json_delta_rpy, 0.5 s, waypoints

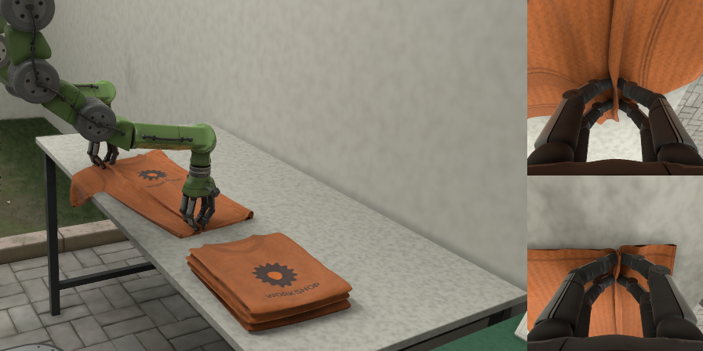R 527 -207 18, 0 0 -100, -99 -16 0, 0, tips 18 -3 147, 18 13 147, -18 8 148, -18 -8 147. L 435 367 18, 0 0 -100, -99 -15 0, 0, tips 18 7 147, 18 -9 147, -18 -8 147, -18 9 147. Base. Camera -218 -1695 775, 51 79 -34, 85 -51 8

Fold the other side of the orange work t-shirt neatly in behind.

{"right": {"position": {"x": 19.6, "y": 2.9, "z": 24.3}, "rotation": {"roll": -0.1, "pitch": -1.8, "yaw": -0.7}, "thumb": {"thumb_x": 0.1, "thumb_y": 27.7, "thumb_z": -17.6}, "index": {"index_x": 0.0, "index_y": -38.9, "index_z": -23.8}, "middle": {"middle_x": 0.0, "middle_y": -40.1, "middle_z": -27.7}, "ring": {"ring_x": 0.0, "ring_y": 37.7, "ring_z": -25.5}}, "left": {"position": {"x": 22.3, "y": 4.9, "z": 26.6}, "rotation": {"roll": 0.3, "pitch": -1.5, "yaw": -0.9}, "thumb": {"thumb_x": 0.0, "thumb_y": -27.1, "thumb_z": -15.8}, "index": {"index_x": 0.0, "index_y": 37.8, "index_z": -24.9}, "middle": {"middle_x": 0.0, "middle_y": 36.6, "middle_z": -24.5}, "ring": {"ring_x": 0.0, "ring_y": -37.1, "ring_z": -24.6}}, "base": {"forward": -0.2, "left": -0.1, "turn_left": 0.0}}
